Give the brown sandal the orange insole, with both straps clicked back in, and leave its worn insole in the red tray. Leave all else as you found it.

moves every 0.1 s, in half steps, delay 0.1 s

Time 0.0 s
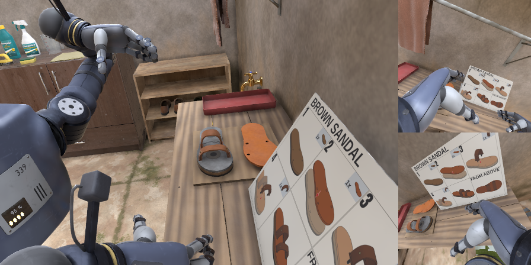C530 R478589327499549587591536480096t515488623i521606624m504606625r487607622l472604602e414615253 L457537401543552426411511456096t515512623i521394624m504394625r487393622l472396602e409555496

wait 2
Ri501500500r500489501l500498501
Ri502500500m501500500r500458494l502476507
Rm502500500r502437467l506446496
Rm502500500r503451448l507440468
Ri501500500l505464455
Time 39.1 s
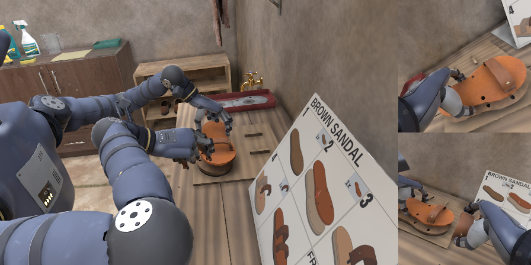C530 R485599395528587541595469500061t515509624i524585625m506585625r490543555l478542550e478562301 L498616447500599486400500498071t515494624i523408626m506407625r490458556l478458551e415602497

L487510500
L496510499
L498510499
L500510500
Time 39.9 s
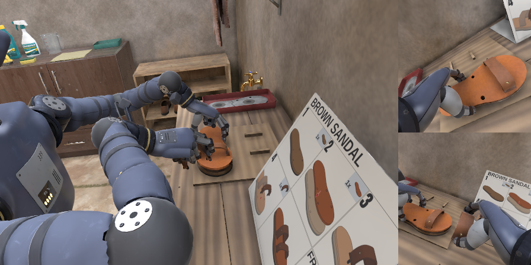C530 R485599395528587541595469500061t515509624i524585625m506585625r490543555l478542550e478562301 L495620447499599485400499497071t515494624i523408626m506407625r490458556l478458551e411603498

L500506500
L500504500
hold
hold
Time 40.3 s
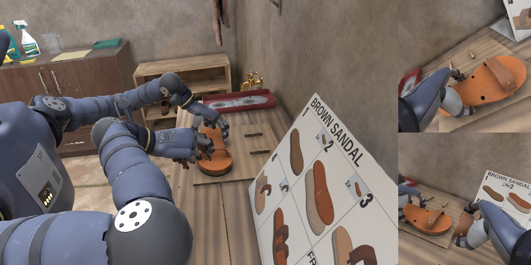C530 R485599395528587541595469500061t515509624i524585625m506585625r490543555l478542550e478562301 L495621447499599485400499497071t515494624i523408625m506407625r490458556l478458551e411603498

L500500500t502474497i500513500m500513499r500499500
Lt500491500i500504500m500505500r500499500
Lt500501500i500499500m500499500r500501500
Lt500502500i500498500m500498500r500501500
L498498499t500503500i500497500m500497500
R502500504 L498496499t500503500i500496500m500496500
R513500530499500504500 L500480500t500513499i500493500m500489500r500500503l500501504
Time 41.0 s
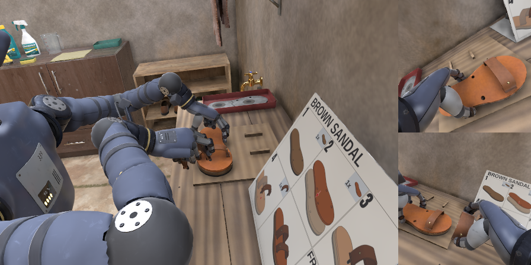C530 R485599395528587541595469500061t515509624i524585625m506585625r490543555l478542550e478562301 L495621447499599485400499497077t515497624i524405625m506404625r490458556l478458551e411603498

R525500557499500512500 L502466501497502498500t501514499i500494500r500501504l500501503
R534500581498500516500 L509462504488508489500i500495500r500501507l501502505
R538500595497500518500 L518466509480512480500m500499500l500500503
R538500602495502519500 L526474512477514477500t500499500m500501500r500501504l500500503
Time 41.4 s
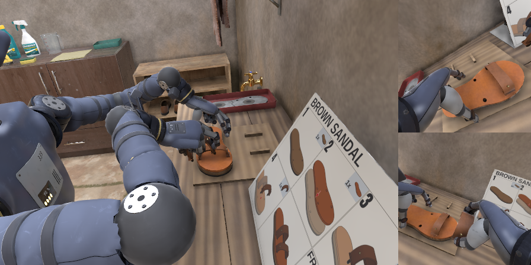C530 R489599406522589540597476501061t515509624i524585625m506585625r490543555l478542550e479562310 L496615447502598482400502500096t515512623i524396625m506394625r490459561l478460555e411602499

R532504603495502519500 L532482514477514477500t500499500r500500502l500500502
R523508598497500518500 L535486514475514476500r500500502
R512514590498500516500 L536488515475514476500i500498499l500500501e483512499
R505528569499500512500 L535490514477514477500l500500501e492514497
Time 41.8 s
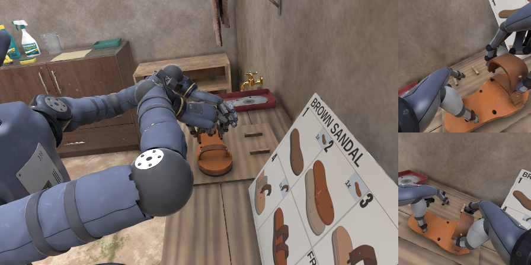C530 R496600427509593536600490501061t515509624i524585625m506585625r490543555l478542550e478563329 L503611449515592464402519508096t515511623i524398625m506395625r490460565l478460558e405604500

R502540547498500509500 L532490511480512480500
R501544521 L518494506488506489500
R500536507 Ll501501501
R498520499
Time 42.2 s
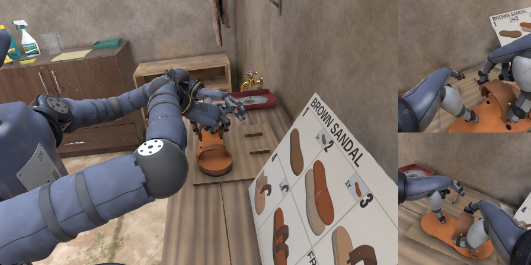C530 R496608438502594534600498501061t515509624i524585625m506585625r490543555l478542550e475567340 L509609451523584451407533513096t515511623i523400626m506395625r490460566l478460559e405607499

R498508499502500501500
hold
hold
R501502498499500502500
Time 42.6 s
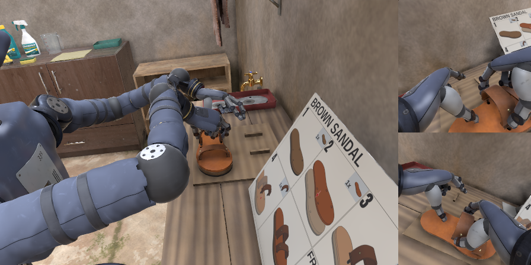C530 R496611438502594535600498501061t515509624i524585625m506585625r490543555l478542550e476569340 L509608451523584451407533512096t515511623i523400626m506395625r490460566l479461560e405607499

R500508497500500503500 L500500500
R498510499500500503500
R500510500
R500510500
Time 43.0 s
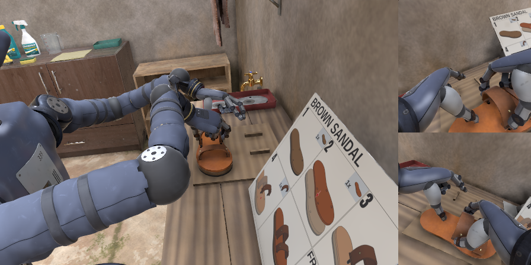C530 R496612438500594535600499501061t515509624i524585625m506585625r490543555l478542550e476570339 L509609451523584451407533512096t515511623i523400626m506395625r490460566l479461560e405607499

R500510500
R500510500
R500510500
R498510499
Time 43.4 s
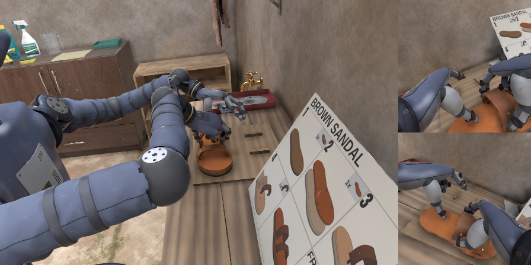C530 R496614438500594535600500501061t515509624i524585625m506585625r490543555l478542550e476571340 L509609451523584451407533512096t515511623i523400626m506395625r490460566l479461560e405607499

R498512499
hold
hold
hold
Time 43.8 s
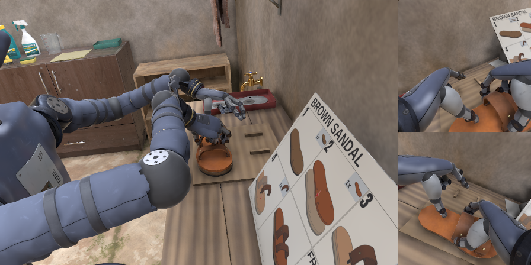C530 R496616438500594535600499501061t515509624i524585625m506585625r490543555l478542550e476572340 L509609451523584451407533512096t515511623i523400626m506395625r490460566l479461560e405607499

R500506500 L500510493
R500514500 L501520486500500497500
R500518500 L500526487
R500524500 L499526494
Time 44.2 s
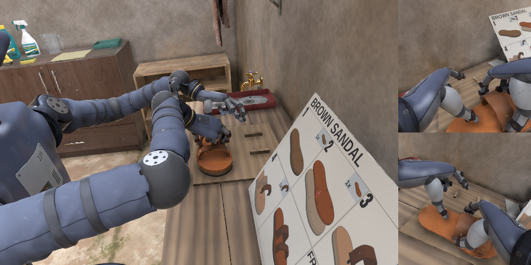C530 R496617438501593535600499501061t516509624i524585625m506585625r490543555l478542550e476572339 L509610449524584451407534512096t515511623i523400626m506395625r490460566l479461560e404608499

R502528501 L501520498
R502532501 L502518501
L503516502
L505518504
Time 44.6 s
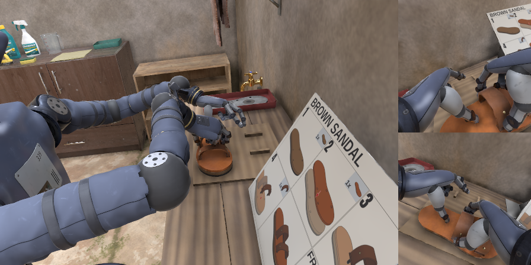C530 R496617437501593536600498501061t517509624i525585625m507585625r490543555l478542550e476572339 L509614448525583451407535512096t516511623i523400626m506395625r490460566l479461560e403609498

R500520503 L505522504t498501500
R500512503 L504524501
R500504503 L503524500t495502499
R500498503
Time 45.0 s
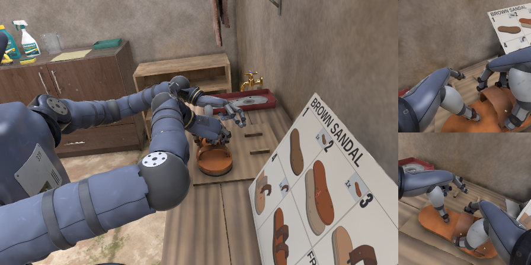C530 R496617437501593536600499501061t517509624i525585625m507585625r490543555l478542550e476572339 L509614449524584451407534512096t520510624i523400626m506395625r490460566l479461560e403609498

R500494503 Lt492502498
R502492501 Lt491502498
R502492501 Lt490502498
Lt489501499
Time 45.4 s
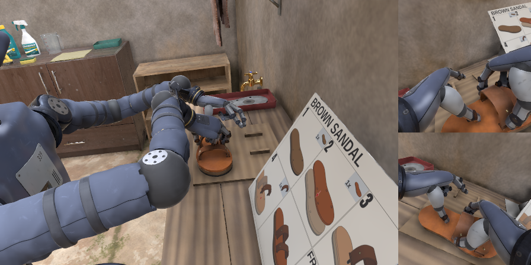C530 R496617438501594535600499501061t516509624i524585626m506585626r490543555l478542550e476571340 L509615449523584451406533512096t520510623i523400626m506395625r490460566l479461560e403609498

hold
Lt488499499
Lt487498499
Lt487497499
Lt488495500
Lt487494501
hold
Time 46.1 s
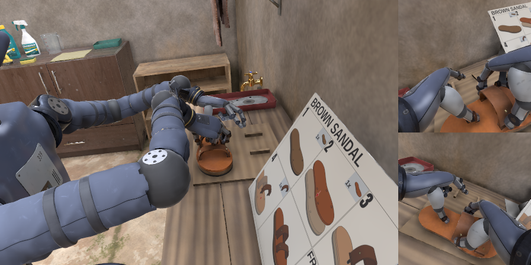C530 R496616438501594535600499500061t515509624i524585626m506586626r490543555l478542550e476571340 L509615449523584451406533512096t519510623i523400626m506395625r490460566l479461560e403609498

Lt486494500
Lt485496499
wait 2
Lt486496499
Rt505538491i498480497m500481495 Lt487496499
hold
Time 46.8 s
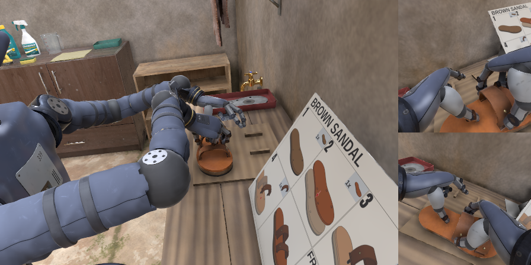C530 R496616438501594535600499500061t515509624i523585625m506586625r490543555l478542550e476571340 L509615449523584451406532512096t518509623i523399626m506395625r490460566l479461560e403609498

L503522500t488496499
Rt503525497i499487499m500488498
R500498500t501506500i500497500m500497500
R500502500t500499500i500501500m500501500 Lt490497500
Rt500498500i500502500m500502500 Lt491497500
Rt500497500i500503500m500503500 Lt492497500
Rt500494499i500505500m500505500r500499501l500499501
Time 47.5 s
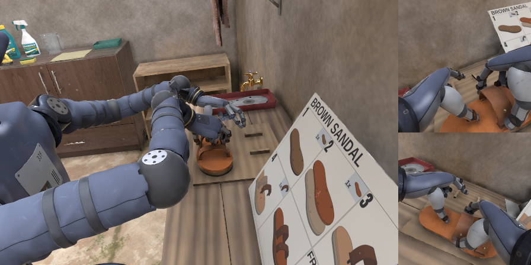C530 R496616438501593535600499501065t515507624i523588625m506588626r490543555l478542550e476571340 L509615449523584451406533512096t518509623i523399626m506395625r490460566l479461560e403609498

R501500498t500487499i500514499m500513499r500498504l500498504 Lt492498500
R502484497497500500500t500483499i500516499m500516500l501497504 Lt492498499
R504470488r500499506l501499505e502490494 Lt493498499
R506468469493500500500t500495499i500502500m500504500e506486479 Lt493497500
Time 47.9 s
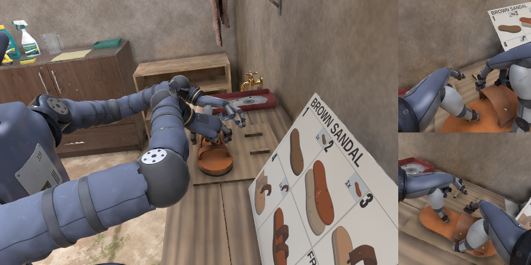C530 R496615437500594535600499501093t515493624i524602625m506601626r490541559l478540554e476570339 L509615449523584451406533512096t519508623i523399626m506395625r490460566l479461560e403609498

R509478452490500500500r500500502l500500503e509482462 Lt494498501
R509492442490500500500r500500502 Lt493497501
R508508443490500500500r500500502l500500502
R508526460r500500502
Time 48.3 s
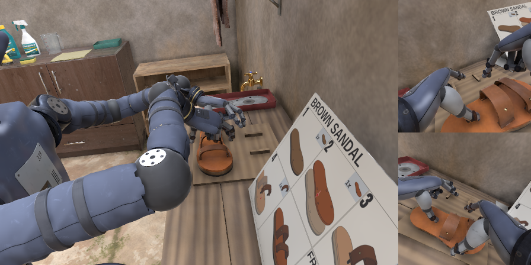C530 R497609428501595530600498501096t515489623i524605625m506605626r490541563l478539558e478567333 L509615450523584451406533513096t520508623i523399626m506395625r490460566l479461560e403609498

R505538481494500501500r500500502
R504536495 Lt493497500
R502526501r500499501l501499501
R503514500 Lt492497500
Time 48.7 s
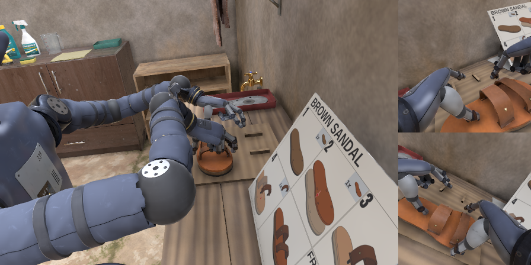C530 R497615422501597526600499501096t515489623i524604625m506605626r490541566l478540559e479569329 L509615450523584451406533513096t520508623i523399626m506395625r490460566l479461560e403609498

R503506500
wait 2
Lt492497500
hold
R503504502 Lt491497500
R505504504
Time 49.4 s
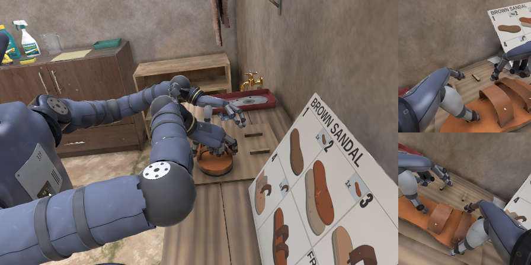C530 R497617422501597526600498501096t515489623i524604625m506605626r490540566l479539560e479570329 L509615449523584451406533513096t519508623i523399626m506395625r490460566l479461560e403609498

hold
hold
hold
Lt491497500
hold
Lt490497500
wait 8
Lt490497500
hold
R503504500t500513502i500492501m500492500
Rt500517502i500488501m500489500
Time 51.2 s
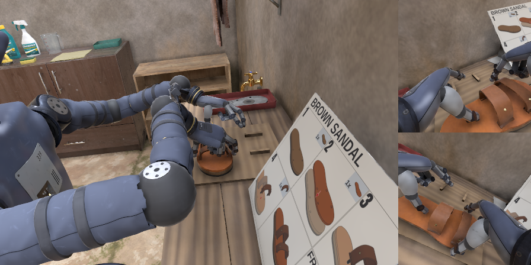C530 R497617423501597526600498501096t515489623i524604625m506605626r490540566l479539560e479570329 L509615449523584451406533512096t519508623i523398626m506395625r490460566l479461560e403609498

R504504501t500515501i500489500m500489500
Rt500501500i500502500m500501500
Rt501515502i500496502m500495500r500500498l500501498 Lt490497500
Rt501530501i499488502m500488500r500500497l500500497
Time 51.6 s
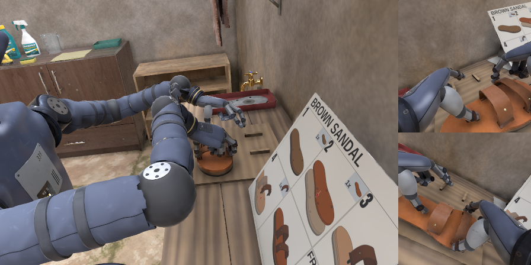C530 R498617422501597526600498501086t515497624i524597625m506598625r490540566l479539560e479570329 L509615449523584451406533512096t519508623i523398626m506395625r490460566l479461560e403609498

Rt502539498i499482502m500482499r500500497l501500497
R504504501500502500500m500482499r500500497l501500497 Lt490497500
Rt501538497i499482501m500482499r500500497
Rr500500497l500500498
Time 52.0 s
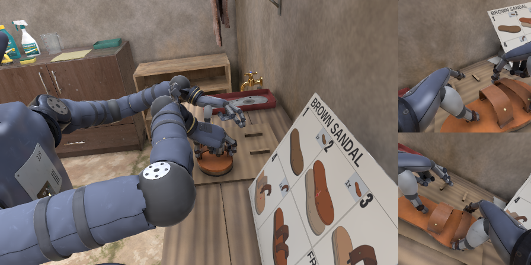C530 R497617422501597526600498500083t515499625i524597626m506597625r490540563l479539556e479570329 L509615449523584451406533512096t518508623i523398626m506395625r490460566l479461560e403609498

Rr500500497l500500498
Rl500501498
Rr500501497l500501498
hold
hold
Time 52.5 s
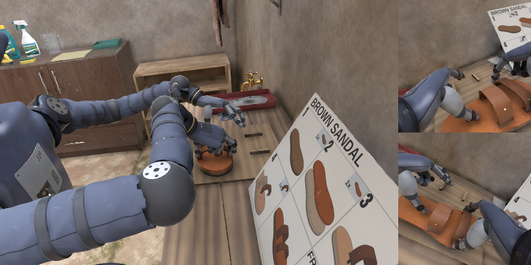C530 R497617422502597526600498500082t515499625i524596626m506597625r491540558l479540553e479570329 L509615449523584451406533512096t518508623i523398625m506395625r490460566l479461560e403609498

Rr499501499l500501499 Lt490497500
hold
hold
Rr500502499l500501499
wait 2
R504508501
R504514501
R504520501
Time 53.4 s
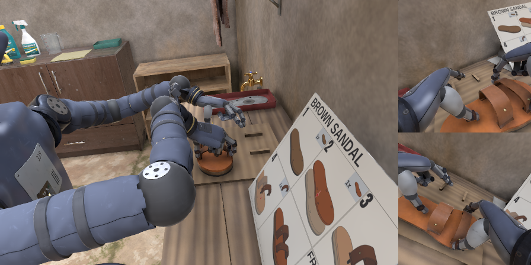C530 R497617422502597526600498500082t515499625i524596626m506597625r490543556l478542551e479570329 L509615449523584451406533512096t518508623i523397625m506395625r490460566l479461560e403609498

R504524501
R504530501
R504534501
R504534501 Lt492498499
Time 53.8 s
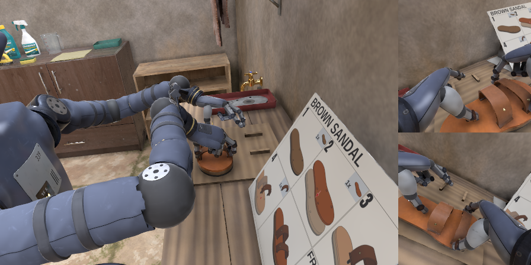C530 R498618422503596527600497500083t515498625i524596626m507597625r490543556l478542551e479571329 L508615449523584451407533512096t517507623i523397625m506395625r490460566l479461560e403609498

hold
R504528501 Lt492499499
R504518501 Lt492499500
R503510502 Lt493499500
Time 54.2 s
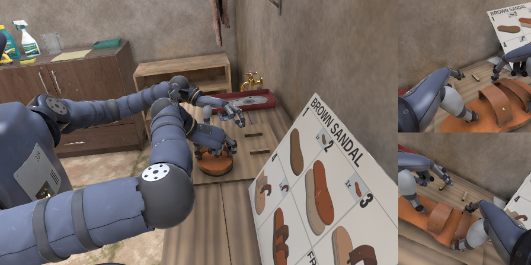C530 R497618422502596527600498500083t516498625i524596626m507597625r490543556l478542551e479571329 L508615449523584451407533512096t518507623i523397625m506395625r490460566l479461560e403609498

R503504502 Lt493499500
R504498501
R504496501
R504494501 Lt492498500
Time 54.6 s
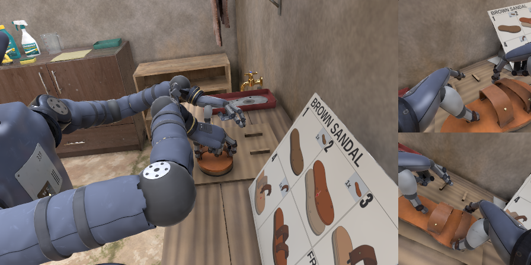C530 R498618422501597526600499500082t515499625i524596626m507597625r490543556l478542551e479570329 L509615449523584451406533512096t519508623i523397625m506395625r490460566l479461560e403609498

hold
hold
Rt503538497
Lt491498500
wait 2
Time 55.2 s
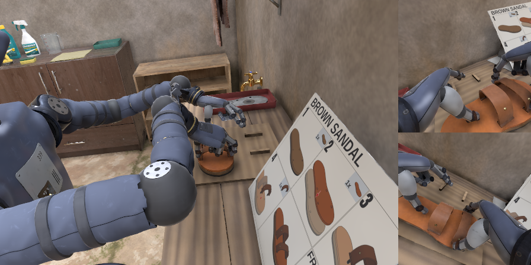C530 R498617422501597526600499500082t514499625i524596626m506597625r490543556l478542551e479570329 L509615449523584451406533512096t519508623i523397625m506395625r490460566l479461560e403609498

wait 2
L502502501500500500500
Lt490498500
Rt505538498 L503502500
hold
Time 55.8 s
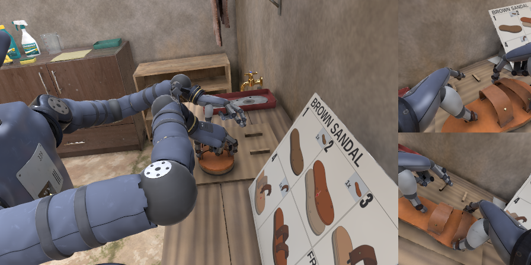C530 R498617422501597526600499500082t514499625i524596626m506597625r490543556l478542551e479570329 L509614450522584451406532512096t515507623i523397625m506395625r490460566l479461560e404608498

hold
Lt496499499
L500500500500500500500t497499499
Lt497499500
Lt499500500
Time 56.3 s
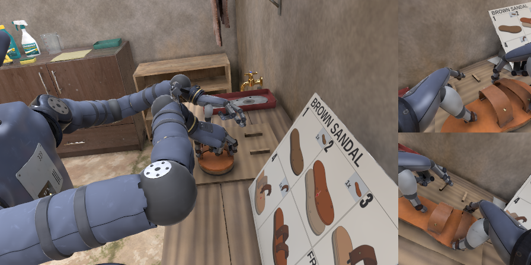C530 R498617422501597526600499500082t515499625i524596626m507597625r490543556l478542551e479570329 L509614449522584451406532512095t513506623i523397625m506395625r490460566l479461560e404608498

Lt502503501
Lt503503500
R500502500t502521500i499490501m500490500 Lt503502500i500497499m500499500
R500506500t500502500i500499500m500499500 Lt503501500
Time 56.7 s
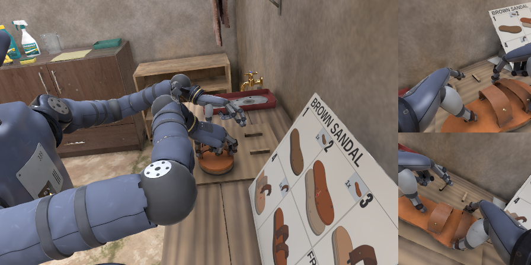C530 R498617422501597526600499500082t516499625i524596626m507597625r490543556l478542551e479570329 L509614450522584451406532512096t514508623i523397625m506395625r490460566l479461560e404608498

R500506500t500499500i500501500m500501500 Lt502502500
R498504499t500498500i500502500m500503500 Lt500503500
Rt500498500i500502500m500504500 L500492500501500496500t499503500
Rt500493499i500506499m500507500r500499502l500499501 L500476497500500493500
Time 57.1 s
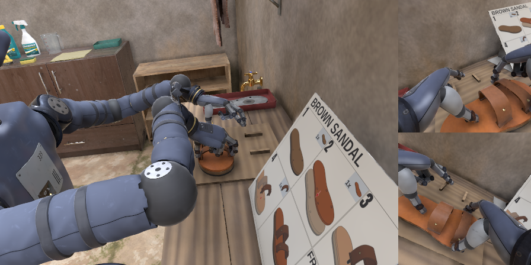C530 R498618423502597526600498500088t516496625i524599626m507600625r490543556l478542551e479570329 L509614449522584451406532512096t516511623i523394624m506394625r490460566l479461560e404609498

R500492500t500493499m500507500r500498504l500498504 L489458504501498496500t500501500
R500472497t500495499i500504499m500504500r500499503l501497504 L465442519502492501500
R496450492502498497500r500499506l501499505 L444438538503488502500
R489432482504498491500t500499500 L429444547505488504500
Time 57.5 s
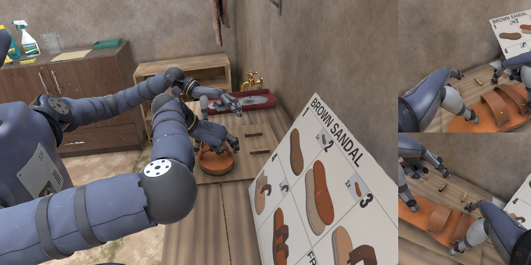C530 R498614422502597526600498500096t515489623i524605625m507607625r490541560l478539555e478569329 L505604452526584453406534509096t515512623i523394624m506394625r490460566l479461560e401605501

R481432473508498486500r500499505l500500503 L432456543505490504500
R475444466509500484500r500500502 L449470531503492502500
R472458464508498486500r500500502l500500502 L464480521e438394513
R472464464507498485500 L471482515502498501500e442348501
